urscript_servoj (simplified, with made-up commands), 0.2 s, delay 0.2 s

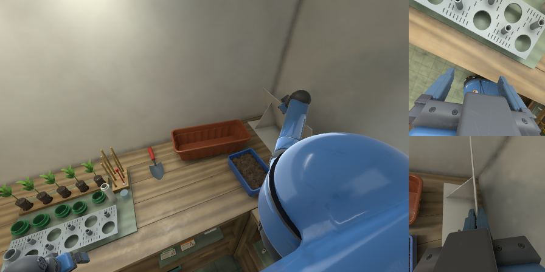R joints 64 51 60 12 -64 -58, 457 -893 303, 48 -56 -68, -25 -83 50, 7. L joints 1 0 121 0 -106 -1, 466 218 133, 26 0 -97, 0 -100 0, 94. Torso joints 717. Base. Camera 95 -53 848, 57 -45 -68, -62 -78 0
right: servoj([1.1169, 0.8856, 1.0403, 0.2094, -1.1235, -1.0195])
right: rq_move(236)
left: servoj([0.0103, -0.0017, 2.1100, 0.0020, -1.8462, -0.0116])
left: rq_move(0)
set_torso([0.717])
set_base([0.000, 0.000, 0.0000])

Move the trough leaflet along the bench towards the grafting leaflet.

right: servoj([1.1257, 0.8704, 0.9365, 0.2428, -1.0175, -1.0844])
right: rq_move(255)
left: servoj([0.0119, -0.0024, 2.1097, 0.0026, -1.8451, -0.0128])
set_base([0.000, 0.000, 0.0002])
